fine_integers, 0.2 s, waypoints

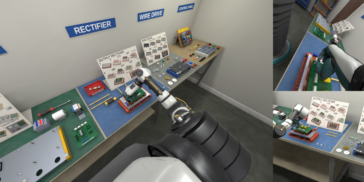R 424 -313 100, 1 9 -100, 17 98 9, 1, tips 18 34 106, 18 57 108, 7 44 67, -10 41 60, -21 40 55. Base. Head -40 48. Camera 52 -56 699, 51 -43 -74, -64 -77 0
42382,-31296,10039,2647,31218,1379,89,1764,3434,10590,1849,5691,10764,674,4354,6741,-977,4081,6002,-2135,4000,5461,0,0,0,-6964,8345

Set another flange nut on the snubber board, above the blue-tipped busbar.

42283,-31276,8981,2656,31223,1389,0,1681,3635,10486,1947,5295,10564,674,4426,6668,-979,4155,5922,-2101,4005,5457,1,1,-3,-6966,8347
